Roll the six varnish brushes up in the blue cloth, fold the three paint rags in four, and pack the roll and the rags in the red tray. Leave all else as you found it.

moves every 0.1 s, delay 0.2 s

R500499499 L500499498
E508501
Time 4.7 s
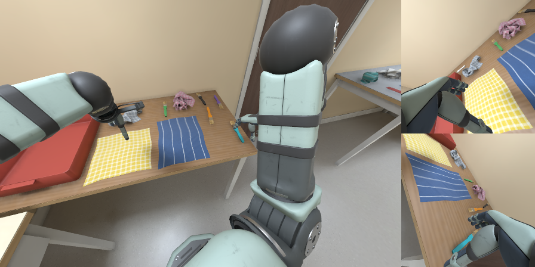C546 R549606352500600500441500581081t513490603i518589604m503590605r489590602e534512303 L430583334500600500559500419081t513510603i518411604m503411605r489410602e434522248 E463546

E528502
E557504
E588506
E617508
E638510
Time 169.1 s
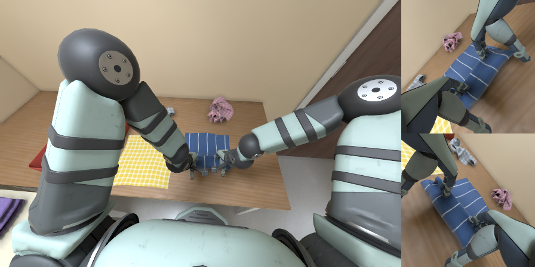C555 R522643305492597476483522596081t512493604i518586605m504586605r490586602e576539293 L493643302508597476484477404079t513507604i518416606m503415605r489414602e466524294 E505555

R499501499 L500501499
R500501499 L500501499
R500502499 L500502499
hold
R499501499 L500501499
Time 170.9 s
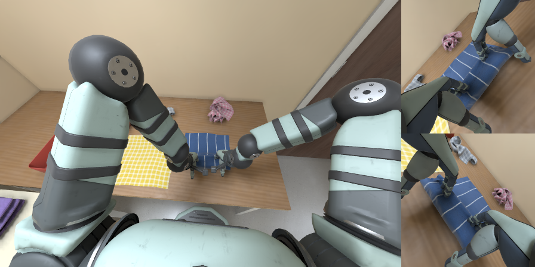C555 R522645306492597476483522596081t512493604i518586605m504586605r490586602e576542294 L493645303508597476484477404079t513507604i518416606m503415605r489414602e466526296 E505555

R499500503 L499501503
R499500503 L500501503
R500501502m499500500 L500501503m499497500
R500501502 L500501503
R499500502m499501500 L499501503
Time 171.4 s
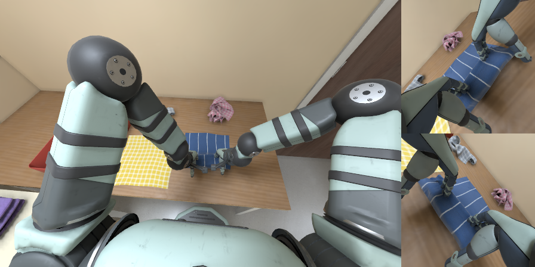C555 R522645308492597476483522596080t512493604i518586605m504585605r490586602e576542294 L493646305508597476484478404078t513507604i518416606m504416605r489414602e465527296 E505555

R499500502 L499501503
R499500503 L500501503m500496500
L500501502
R500500500 Lm500496500
Lm499496500
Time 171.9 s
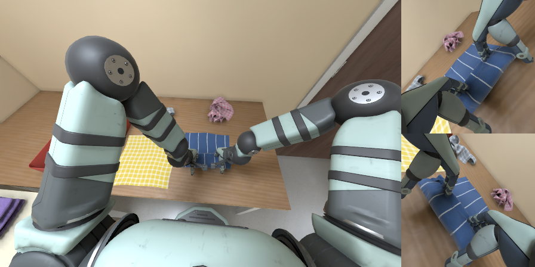C555 R522646309492597476483522596081t512493604i518586605m503586605r490586602e576542294 L493646308508597476484478404078t513507604i518416606m503416605r489414602e464527297 E505555

Rm501500500
hold
hold
hold
Lm500498501
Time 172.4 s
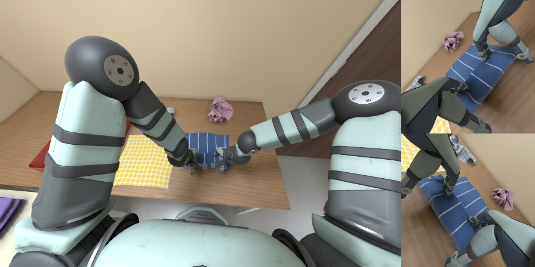C555 R522646310492597476483522596081t512493604i518586605m503586605r490586602e576542295 L493646308508597476484478404079t513507604i518416606m503414605r489414602e464527297 E505555

hold
L499501499
R499500501 L499502501
R499500502 L500502503m500499500
R500500502 L500502503m499499500
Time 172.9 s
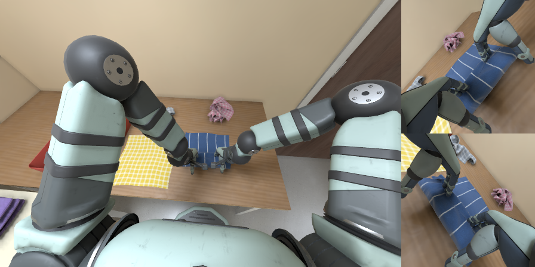C555 R522646310492597476483522596081t512493604i518586605m504586605r490586602e576542295 L493645308508597477484478404080t513507604i518416606m504413606r489414602e463527297 E505555

R500500502 L499502503
R500500502 L499501503
R499500502 L499501503
R499500502 L499501504
R499500501 L499501503
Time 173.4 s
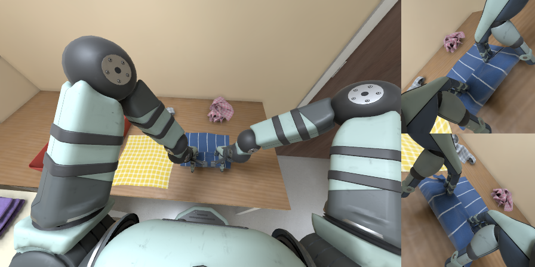C555 R522646311492597476483522596081t512493604i518586605m504586605r490586602e576543295 L493645311508597476484478404079t513507604i518416606m503415606r489414602e462527297 E505555

R500500501 L499502502
R500501502 L500502502
R499501502 L500503502m500498500
R499502502 L499504502
R499503502 L499504501
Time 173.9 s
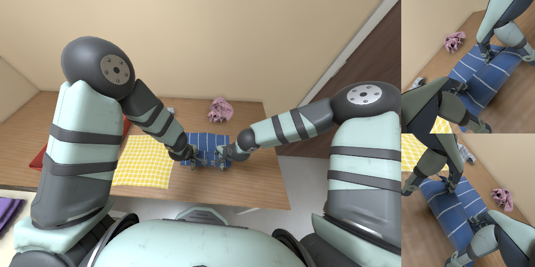C555 R522647313492597476483522596081t512493604i518586605m504586605r490586602e576543295 L493646313508597477484478404080t513507604i518416606m503413605r489414602e461528298 E505555

R499503502 L499505500
R500504501i500499500 L499506500m499501500
R500503501 L500506499m499502500
hold
L500500499i499499499m500502500
